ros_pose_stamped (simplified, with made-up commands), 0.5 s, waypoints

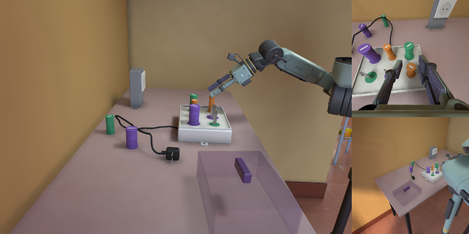R 644 -146 133, 75 15 -65, 20 -98 0, 39. Base. Camera 475 840 395, 29 -89 -35, -95 -32 3
pose: {position: {x: 0.6441, y: -0.1460, z: 0.1331}, orientation: {x: -0.903, y: -0.091, z: -0.419, w: 0.042}}
gripper: {position: 0.0392}
base: {forward: 0.0000, left: 0.0000, turn_left: 0.000}

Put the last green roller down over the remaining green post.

pose: {position: {x: 0.7179, y: -0.0890, z: 0.1628}, orientation: {x: -0.912, y: -0.170, z: -0.370, w: 0.054}}
gripper: {position: 0.0407}
base: {forward: 0.0000, left: -0.0002, turn_left: 0.000}
